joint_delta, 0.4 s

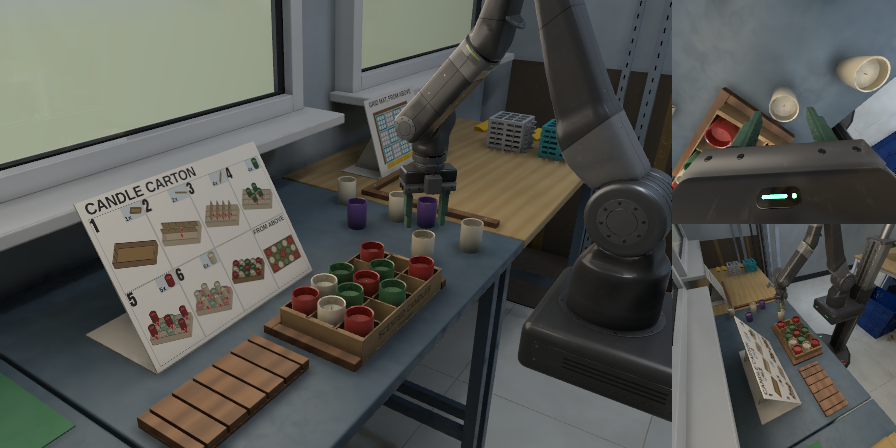R joints 5 37 103 0 39 40, 466 -98 102, 0 0 -100, -70 -71 0, 64. Torso joints 482. Base. Camera -53 966 625, 53 -74 -41, -81 -58 1

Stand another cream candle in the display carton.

R498537508500456497500 B500500500
